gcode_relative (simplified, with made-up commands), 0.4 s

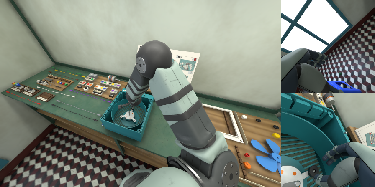R 518 -211 93, 1 1 -100, 92 -39 0, 31, tips 13 18 104, 20 62 105, 5 62 105, -8 34 55. L 141 589 169, 0 0 -100, -63 -78 0, 81, tips 13 10 103, 18 -89 104, 3 -89 105, -11 -90 102. Base. Head -31 46. Camera 124 -40 654, 60 -36 -72, -52 -86 0

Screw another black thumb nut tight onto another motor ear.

T1 G91 G1 X-18.6 Y-0.2 Z65.5 A0.0 B0.0 C0.0 S31.9
T1 M100 (thumb) -0.9 -10.5 2.1
T1 M100 (index) 0.3 3.8 0.5
T1 M100 (middle) 0.0 2.9 0.7
T1 M100 (ring) 0.0 -0.1 1.4
T2 G91 G1 X-0.7 Y0.0 Z0.1
